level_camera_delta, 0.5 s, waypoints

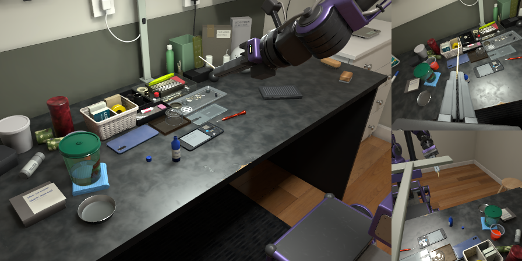R 55 295 684, -60 54 59, 80 37 47, 1. Camera 614, 0 54 84, 100 0 0

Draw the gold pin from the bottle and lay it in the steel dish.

R492506498499495497499
